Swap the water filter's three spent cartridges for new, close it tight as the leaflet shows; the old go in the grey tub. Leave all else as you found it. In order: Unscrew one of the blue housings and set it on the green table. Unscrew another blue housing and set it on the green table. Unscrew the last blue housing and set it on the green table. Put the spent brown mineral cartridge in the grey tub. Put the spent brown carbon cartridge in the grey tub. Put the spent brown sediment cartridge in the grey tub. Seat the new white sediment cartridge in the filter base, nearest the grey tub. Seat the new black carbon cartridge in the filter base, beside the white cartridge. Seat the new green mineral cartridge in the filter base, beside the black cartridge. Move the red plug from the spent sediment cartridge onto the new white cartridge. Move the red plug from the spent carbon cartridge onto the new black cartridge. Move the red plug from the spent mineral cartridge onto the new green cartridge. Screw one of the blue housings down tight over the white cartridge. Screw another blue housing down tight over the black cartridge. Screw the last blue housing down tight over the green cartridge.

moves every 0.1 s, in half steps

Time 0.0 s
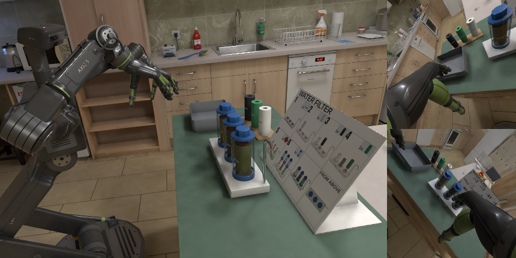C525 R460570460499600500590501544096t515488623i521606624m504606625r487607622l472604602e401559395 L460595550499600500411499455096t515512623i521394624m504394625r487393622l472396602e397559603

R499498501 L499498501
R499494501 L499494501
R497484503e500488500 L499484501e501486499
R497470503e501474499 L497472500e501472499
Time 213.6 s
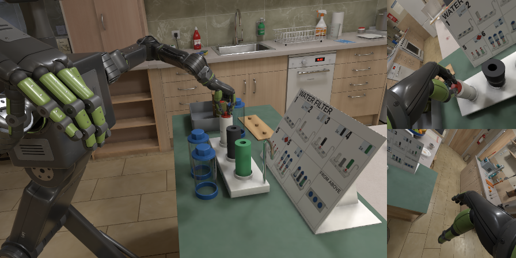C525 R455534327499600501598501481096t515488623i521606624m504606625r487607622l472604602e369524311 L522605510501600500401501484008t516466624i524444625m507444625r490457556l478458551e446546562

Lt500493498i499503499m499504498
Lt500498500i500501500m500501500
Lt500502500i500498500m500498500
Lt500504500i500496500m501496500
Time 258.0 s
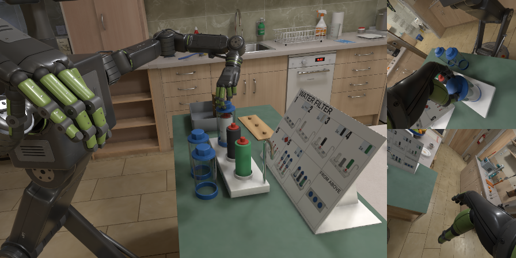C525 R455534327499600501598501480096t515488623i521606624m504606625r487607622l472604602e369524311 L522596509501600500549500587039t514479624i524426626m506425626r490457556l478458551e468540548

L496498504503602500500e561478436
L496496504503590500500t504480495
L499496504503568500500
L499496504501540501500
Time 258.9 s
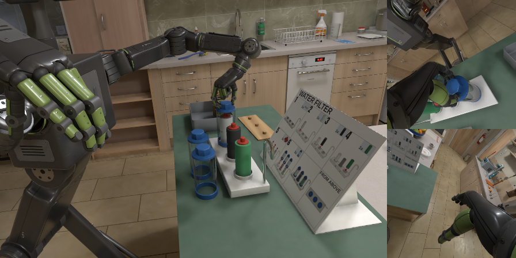C525 R455534327499600501598501481096t515488623i521606624m504606625r487607622l472604602e369524311 L522596509500600500597500523039t515481624i524427625m506427626r490457556l478458551e479537537

L499498504501498499500t500501500i500499500m500499500
L499500504501494499500t500503500i500497500m500497500
L499500504500474500500t500505500i500495500m500494500e492494509
L499500504501450501500t501509500i500490500m500489499r500502504l500501501
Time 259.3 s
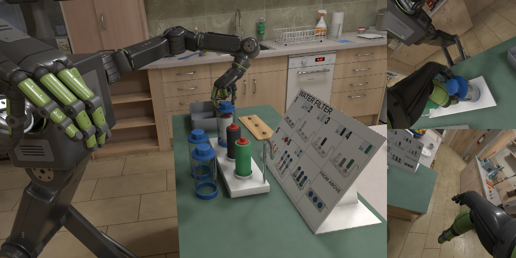C525 R455534327499600501598501481096t515488623i521606624m504606625r487607622l472604602e369524311 L522596510500600501593499536048t514486624i524423626m505422626r490457556l478458551e478537538

L499498501500426500500t501506500i500493500m501491499r500501504l501502505
L497496500499408501500m501495499r500502507l500502504
L496496501499400501500m501500500l501502506e439504558
L497496500497398500500t500499500r500501505
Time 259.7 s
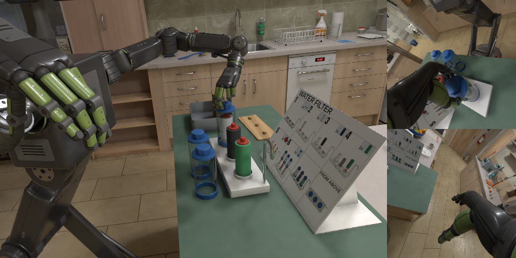C525 R455534328499600501598501481096t515488623i521606624m504606625r487607622l472604602e369524311 L522596510499600502549499587059t515490624i524417626m506416625r490460563l478461556e469538548

L499496499497396500500r500500502l501500504
L499496499497396500500r500500502l500500502
L499496499497398500500
L499496499497400500500
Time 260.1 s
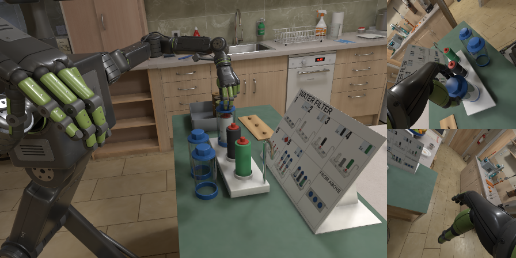C525 R455534328499600501598501481096t515488623i521606624m504606625r487607622l472604602e369524311 L522596510498600501474499596058t515490624i524417626m506416625r490460566l478461559e452543560

L499496499499406499500
L499498499499412499500
L499498499499414501500
L499498499499416501500
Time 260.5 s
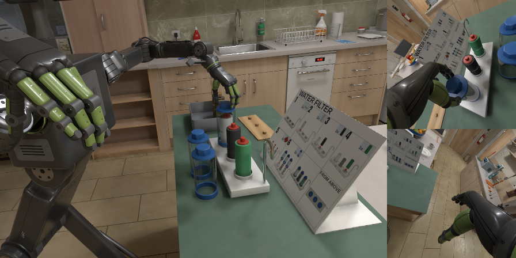C525 R455534328499600501598501480096t515488623i521606624m504606625r487607622l472604602e369524311 L522596510499600500424499565058t515490624i524417626m506416625r490460566l478461559e440548565

L501498499500418500500
L501500499500418500500
L500500500499416501500
L501498501499410501500
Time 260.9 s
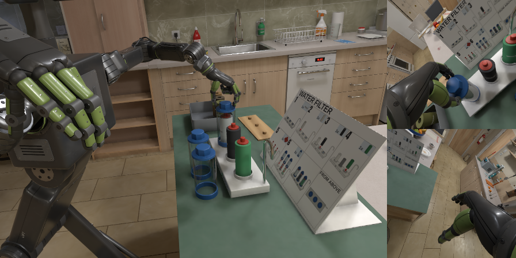C525 R455534328499600501598501480096t515488623i521606624m504606625r487607622l472604602e369524311 L522596510499600499400499500058t515490624i524417626m506416625r490460566l478461559e441548564

L501498501500404500500e559462474
L500500500500402500500
L501498501501398501500
L501500501500396503500
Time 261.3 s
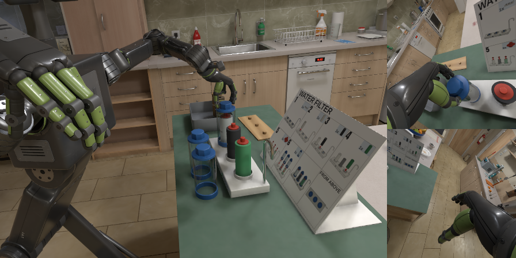C525 R455534327499600501598501480096t515488623i521606624m504606625r487607622l472604602e369524311 L522596510501600499427500432058t515490624i524417626m506416625r490460566l478461559e456540557

L501500501500398503500e583460436
L499500501500398503500
L499498501500396503500e565478438
L496500501500396503500
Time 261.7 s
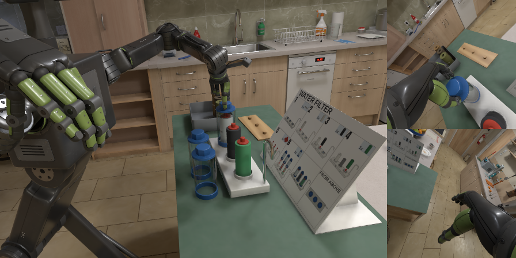C525 R455534327499600501598501480096t515488623i521606624m504606625r487607622l472604602e369524311 L522596510501600499486499401058t515490624i524417626m506416625r490460566l478461559e472533544

L496498501500398503500e544488447
L497500500499412501500e531478455
L499498501499432501500
L499496501499458501500
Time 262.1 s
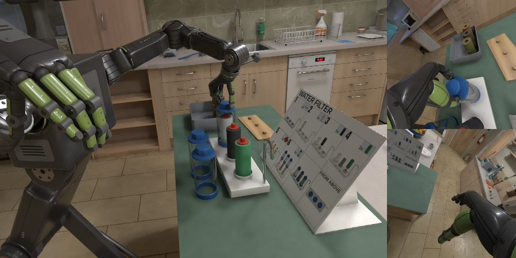C525 R455534327499600501598501480096t515488623i521606624m504606625r487607622l472604602e369524311 L522596510501600500553500415058t515490624i524417626m506416625r490460566l478461559e479531535

L497498503500484500500
hold
hold
Lt500499500i500501500m500501500
L499498499499500501500t500495500i500505500m500505500
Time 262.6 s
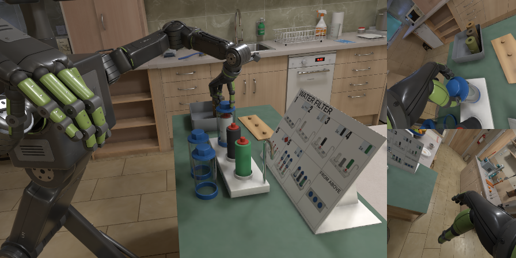C525 R455534327499600501598501481096t515488623i521606624m504606625r487607622l472604602e369524311 L522596510501600500555500417058t515489624i524417626m506417625r490460566l478461559e479531535

L499498496
L499498499499502501500t500495500i500505500m500505500
Lt500496500i500505500m500505500
L499500501500502500500t500496500i500505500m500505500
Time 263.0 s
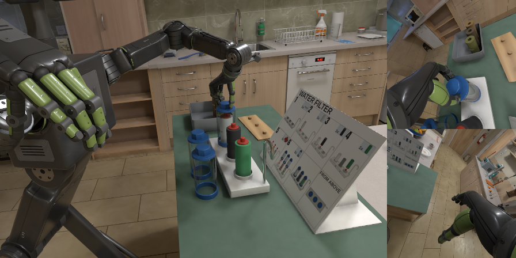C525 R455534327499600501598501480096t515488623i521606624m504606625r487607622l472604602e369524311 L522596509500600499555500416048t515485624i524422626m506422625r490460566l478461559e479531534

Lt500501500i500505500m500505500
Li500505500m500505500
L497498503500506500500t500499500i500501500m500501500
L499498501500524500500t500491499i500504499m500503499r500500499
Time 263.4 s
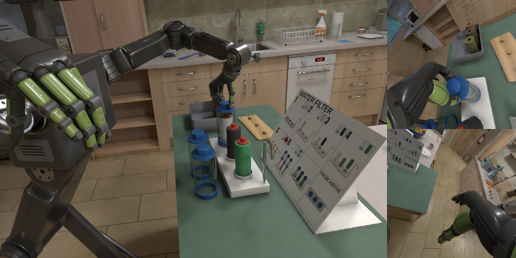C525 R455534327499600501598501481096t515488623i521606624m504606625r487607622l472604602e369524311 L522596510500600500553500415043t515485625i524427626m506427626r490460566l478461559e479531534

L499498499500548500500t501484498i499506499m500505498r500500497l501500497e487490513
L499498501501574499500t500481496i499509498m500508497
L499498501501592499500t500483497r500500497e466492537
L499498501501600499500t500482497i499511498m500509498r500500497l501499497
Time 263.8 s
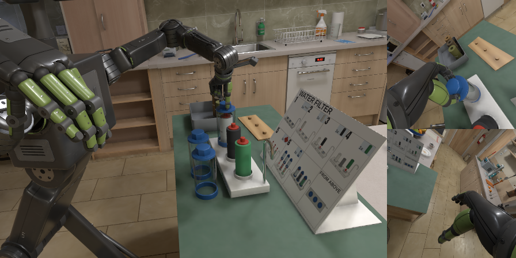C525 R455534327499600501598501480096t515488623i521606624m504606625r487607622l472604602e369524311 L522596509500600500513500401040t516482624i524427625m506427625r490460563l479461557e475529539

L497498500500602500500e448506555
L497498500499602499500r500500497
L497500500499602499500r500500497l500500498
L497498500501600499500
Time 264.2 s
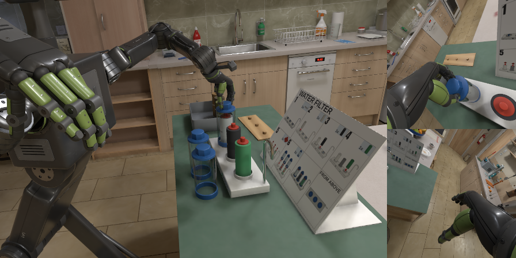C525 R455534327499600501598501480096t515488623i521606624m504606625r487607622l472604602e369524311 L522596509499600500433499426040t516482625i524427626m506427625r491460559l479460554e461534553

L496498499501600499500
L496498499499600499500t499483497m500510497r499499498l500499499
L496498499499598499500
L496498499499592499500
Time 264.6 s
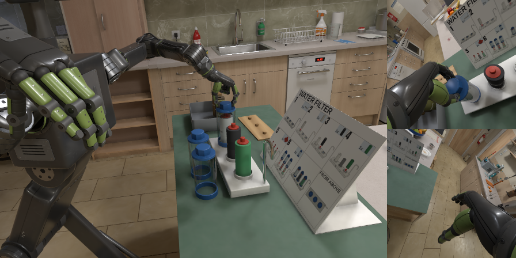C525 R455534328499600501598501481096t515488623i521606624m504606625r487607622l472604602e369524311 L522597509499600501400499492039t515481624i524427626m506427626r490459557l479459552e445545563

L496498499499588499500r500499499l500499499
L497498500499584499500
L497496500499582499500
L496496501500580500500t501484497r500498499
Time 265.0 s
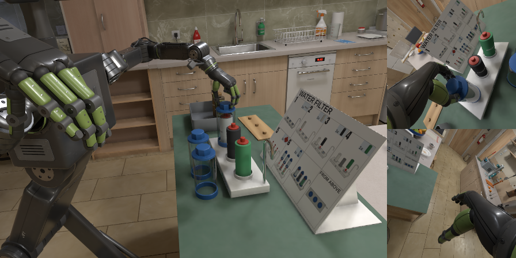C525 R455534328499600501598501480096t515488623i521606624m504606625r487607622l472604602e369524311 L522597509500600501416499554039t514481624i524427626m507426626r490458556l478458551e440548565

L496496501500582500500
L496496501499584501500
L496498501499588501500
L496498501500596500500
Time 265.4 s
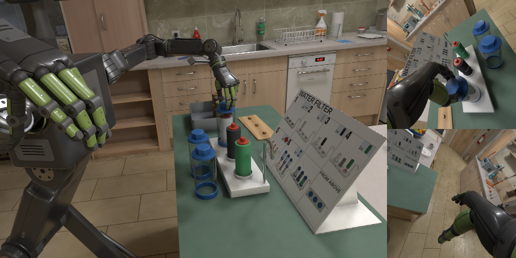C525 R455534327499600501598501480096t515488623i521606624m504606625r487607622l472604602e369524311 L522597509501600501465499594039t514481624i524427626m507426626r490457556l478458551e448545562

L496498501500602500500
L497498503500602503500
L497498503500602503500t502484497
L496498501500602500500
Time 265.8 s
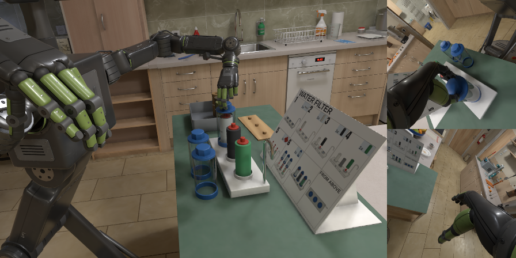C525 R455534327499600501598501480096t515488623i521606624m504606625r487607622l472604602e369524311 L522597509501600501531499595039t514481624i524427626m507426626r490457556l478458551e465541552

L496498501500602500500e568484438
L497498503503602500500
L497498503503588500500t503482497i499510498
L499498501500566500500e531490463
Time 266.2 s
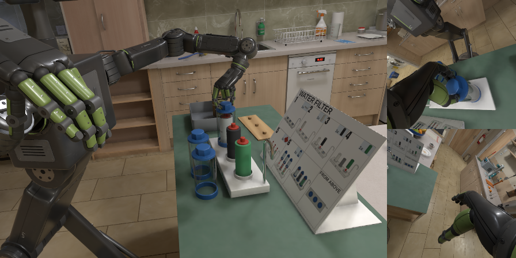C525 R455534327499600501598501481096t515488623i521606624m504606625r487607622l472604602e369524311 L522597509500600500591500541040t515482625i524428626m506427625r490457556l478458551e477539540

L499498501500540500500
L497498503501516499500
L497498503500504500500
hold
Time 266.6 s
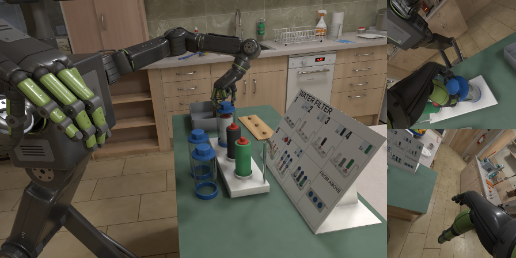C525 R455534327499600501598501480096t515488623i521606624m504606625r487607622l472604602e369524311 L522597509500600500597500523040t515482625i524428626m506428625r490457556l478458551e479538537

Lt502482497i499509498m499508498
L499498501t501492499i499504499m500504499
Lt500501500i500499500m501500500
L497498500500498500500t500503500i500498500m501498500
Lt500504500i500496500m500496500
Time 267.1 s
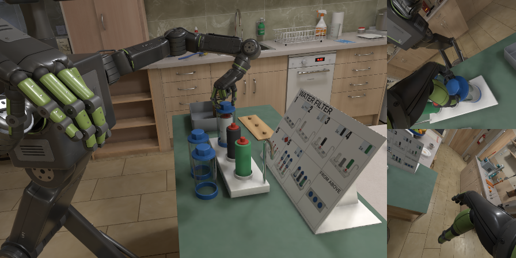C525 R455534327499600501598501481096t515488623i521606624m504606625r487607622l472604602e369524311 L522597509500600500597500524044t515485625i524426626m507426626r490457556l478458551e479538537

L499500501500484500500t500509500i500488500m500489500r500502502l500501501
L499498501500462500500t500507500i500490500r500501504l500501503
L499498501500436500500t500503500i500494500m500494500r500502507l500501503
L499498501500414500500l501502506e458504545
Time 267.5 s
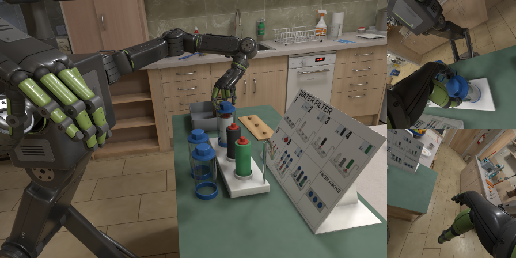C525 R455534327499600501598501480096t515488623i521606624m504606625r487607622l472604602e369524311 L522597509500600501587500549060t515492625i524416626m507416626r490458560l478460554e476539541

L499498501499402501500t500498500r500500504l500500504
L497496500497398500500r500500502l500500503
L497496500499398499500r500500502l500500502e425508561
L497496500499398499500l501501502
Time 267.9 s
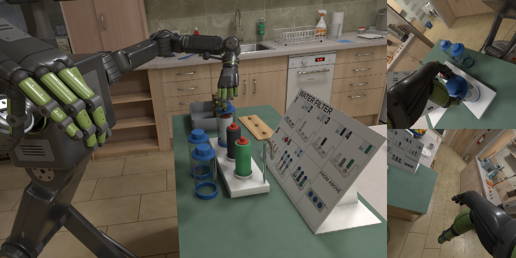C525 R455534328499600501598501481096t515488623i521606624m504606625r487607622l472604602e369524311 L522597509500600501529499596058t515490625i524416626m507416626r490459564l478460558e463541553

L499496499497396500500
L499496499497396500500r500501501
L499496499499402499500
L499498499499410499500
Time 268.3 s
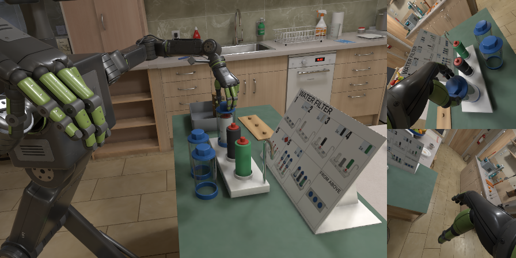C525 R455534328499600501598501480096t515488623i521606624m504606625r487607622l472604602e369524311 L522597509499600501447499585058t515490625i524416626m507416626r490460566l479461559e446546563

L499498499499416499500
L499498499497418500500
L501498499497418500500
L500498500500416500500
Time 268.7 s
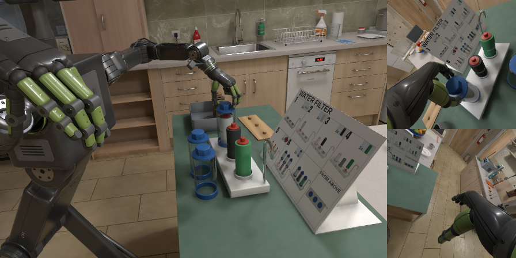C525 R455534328499600501598501480096t515488623i521606624m504606625r487607622l472604602e369524311 L522597509500600500411500545058t515490625i524416626m507416626r490460566l479461559e439549565

L500500500500416500500
L501500499499414501500e535478487
L503500500499408501500
L501498501501402501500e575454464
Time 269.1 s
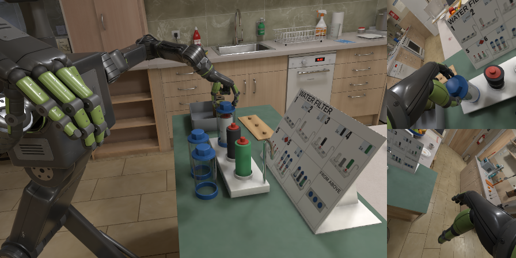C525 R455534328499600501598501480096t515488623i521606624m504606625r487607622l472604602e369524311 L522597509500600499404500472058t515490625i524416626m507417626r490460566l479461559e446545562

L501500501500398503500
L500496503501398501500
L499500501500396503500
L500500503500396503500e579472435
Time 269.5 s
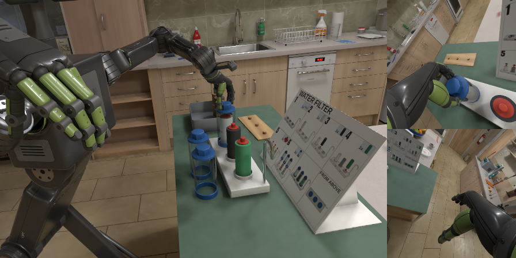C525 R455534327499600501598501480096t515488623i521606624m504606625r487607622l472604602e369524311 L522597509501600499451499413058t515490625i524416626m507417626r490460566l479461559e464537552

L499500501500396503500
L497500500501398504500e558480439
L497500500499398504500e548476440
L499496501500404503500e534476452
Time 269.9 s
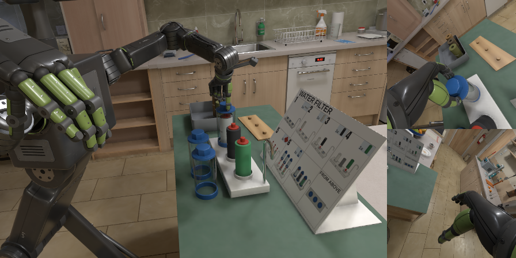C525 R455534327499600501598501480096t515488623i521606624m504606625r487607622l472604602e369524311 L522597509500600499517499401058t515490625i524416626m507417626r490460566l479461559e476532539

L497496503501424501500
L497498503500448500500e514496480
L499500501499474501500
hold
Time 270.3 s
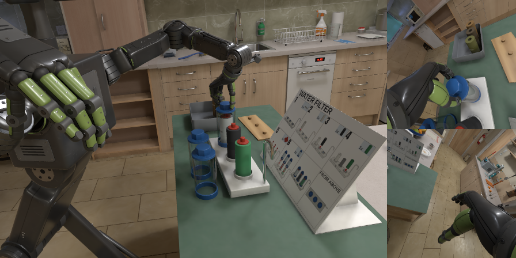C525 R455534327499600501598501480096t515488623i521606624m504606625r487607622l472604602e369524311 L522597509500600500555500417058t515490625i524416626m507417626r490460566l479461559e480531534

L499498501500500500500
hold
Lt500496500i500504500m500505500
L496498501
L496496501499502499500t500496500i500504500m500506500
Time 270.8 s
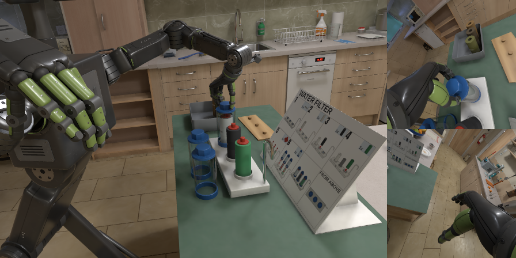C525 R455534327499600501598501481096t515488623i521606624m504606625r487607622l472604602e369524311 L522597509500600500555500417055t515488625i524418626m507419626r490460566l479461559e480531534

L497496503t500496500i500505500m500506500
Lt500496500i500505500m500506500
Lt500496500i500506500m500506500
L499498501500502500500t500501500i500506500m500506500
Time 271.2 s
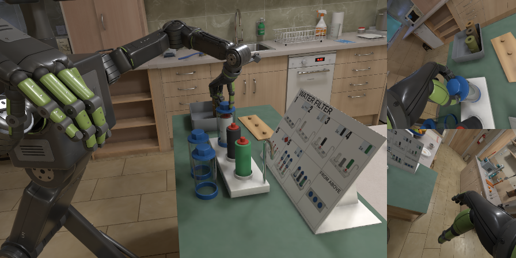C525 R455534327499600501598501480096t515488623i521606624m504606625r487607622l472604602e369524311 L522597510500600500555500416044t515485625i524425626m507427626r490460566l479461559e479531534

Li500506500m500501500
L499500501500508500500m500501499
L497500500501528499500t500492499i500503499m500504498
L499498499500554497500t500486498i499506498m500507498r500500497l500500498
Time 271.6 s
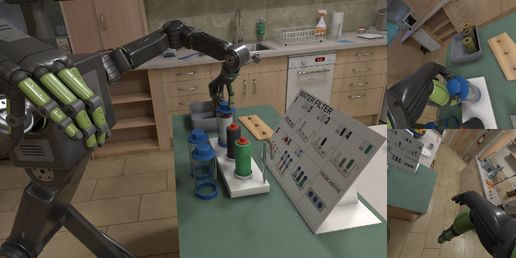C525 R455534327499600501598501481096t515488623i521606624m504606625r487607622l472604602e369524311 L522597510500600500546500411042t516486625i524428626m507428625r490460566l479461559e479530535

L500498500499578499500t500485498l501500497
L499498501500594500500t500487498i499508498m499507498r500500497e465494538
L499498501501600499500t500487498m499508498r500500497l501499497
L497498500501602499500t500485497i499509498m500509497r500500497
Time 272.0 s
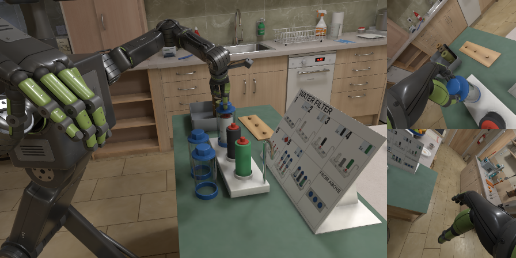C525 R455534327499600501598501481096t515488623i521606624m504606625r487607622l472604602e369524311 L522597510500600500481500402040t516483624i524428625m506429625r490460562l479461556e471530543

L497498497500602500500t500483497i499510498l500500498
L497498497500602500500m500510497r500500497l500500498
L496498499499602499500l500500498
L496498499500602497500r500499497l500499498
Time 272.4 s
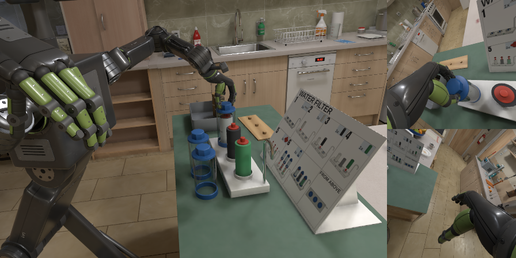C525 R455534328499600501598501480096t515488623i521606624m504606625r487607622l472604602e369524311 L522597510499600499418499443040t516482624i524428625m506428625r491460559l479460553e456538557

L494498497500600497500
L494496497499596499500
L494496497500590500500r499499499l500499499
L493496499499586499500
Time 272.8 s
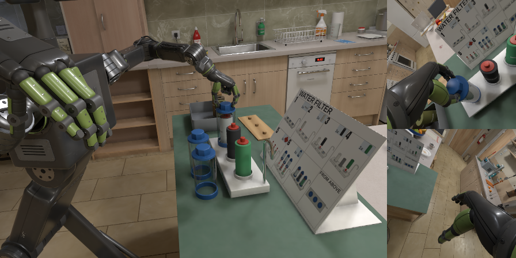C525 R455534328499600501598501480096t515488623i521606624m504606625r487607622l472604602e369524311 L522597509499600501401499512039t515482624i524427626m506428626r490459557l479459552e442547564

L494496500499584499500
L494496500499582499500t500485497i499512497r500498499l500499499
L494496500499582501500
L494496500499582501500
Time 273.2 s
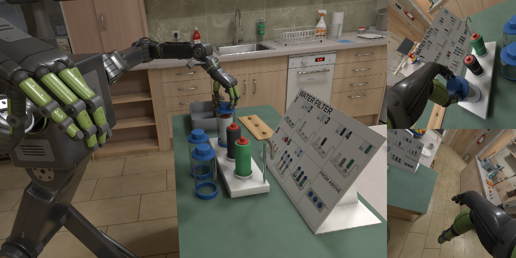C525 R455534327499600501598501480096t515488623i521606624m504606625r487607622l472604602e369524311 L522597509500600501422500563039t515482624i524427626m506428626r490458556l478458551e441548564

L494496503500584500500
L494496503500590500500
L494496503500598503500
L494496503500602503500
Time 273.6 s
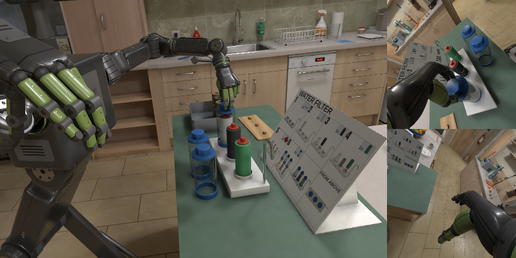C525 R455534327499600501598501480096t515488623i521606624m504606625r487607622l472604602e369524311 L522597509500600501487499599039t514482624i524428625m506427626r490457556l478458551e453544559

L494498503499602501500
L496498504501602501500
L496496504501602501500t503485497i498511498e576484437
L496498504501602501500
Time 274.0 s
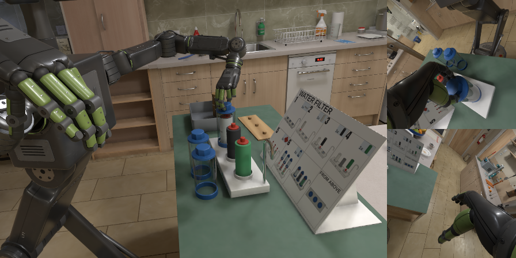C525 R455534327499600501598501480096t515488623i521606624m504606625r487607622l472604602e369524311 L522597509501600500560499580039t514482624i524428625m506428626r490457556l478458551e469541548

L496498504501600501500e558482439
L497498506501584501500
L497498506503562500500
L499498504503536500500
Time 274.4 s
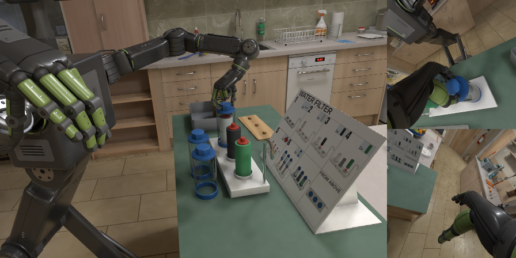C525 R455534327499600501598501480096t515488623i521606624m504606625r487607622l472604602e369524311 L522597509501600500596499529040t515483624i523429625m506429625r490457556l478458551e478538538

hold
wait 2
L497498503t502485498i499508498m500508497
Lt501494499i500503499m500504499
Lt500501500i500499500m500499500
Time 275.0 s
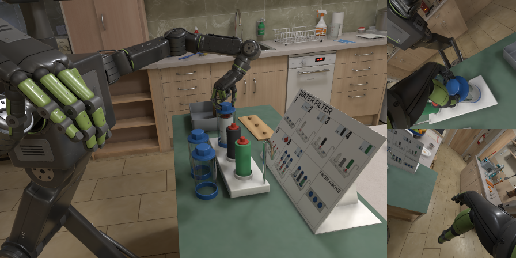C525 R455534327499600501598501481096t515488623i521606624m504606625r487607622l472604602e369524311 L522597509500600501597500523040t515484624i523428625m506429625r490457556l478458551e479538537

L499498501500494500500t500503500i500497500m500497500
L499498501500474500500t500504500i500495500m500495500
L499498501499450501500t500509500i500488500m500488500r500502504l500502503
L497498503499426501500t500505500i500491500e470506535
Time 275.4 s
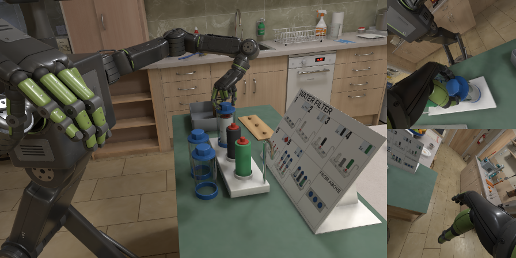C525 R455534327499600501598501481096t515488623i521606624m504606625r487607622l472604602e369524311 L522597509500600501591500541051t515488624i523422625m506423625r490457556l478458551e477539540

L499498501497406500500t500502500m500494500r500502507l501502506
L499496501497398500500t500498500l500500504e438504560
L499494501497398500500l500500502
L497496500497398500500r500500502l500500502
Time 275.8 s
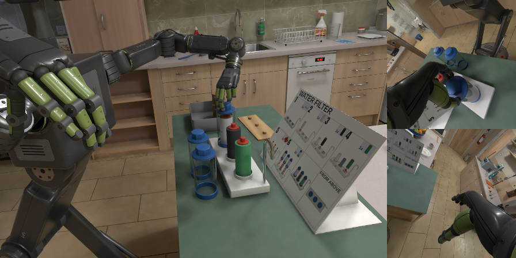C525 R455534328499600501598501480096t515488623i521606624m504606625r487607622l472604602e369524311 L522597509500600501540500592058t515490624i523417625m506417625r490459563l478460557e465540551

L497498500497398500500r500500502
L499496499499398499500r500500502
L499496499499398499500r500500502l501500501
L499496499497404500500
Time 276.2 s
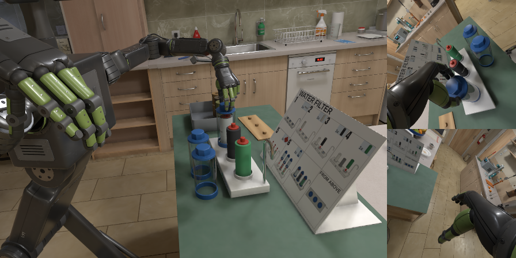C525 R455534328499600501598501481096t515488623i521606624m504606625r487607622l472604602e369524311 L522597509500600501474499597058t515490624i523417625m506417625r490459565l478460558e448545562

L499496499497412500500l500500501
L500498497499416499500l500501501
L500498497499418499500
L499498499499418501500
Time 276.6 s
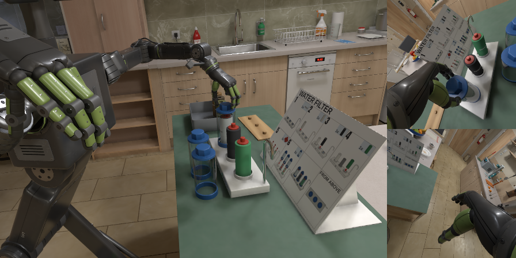C525 R455534328499600501598501480096t515488623i521606624m504606625r487607622l472604602e369524311 L522597509500600500415500553058t515490624i523417625m506417625r490459566l479461559e439549565

L500500500499416501500
L503500500500414500500
Re500500500 L501498499500410500500e545472483
L500498500499406501500
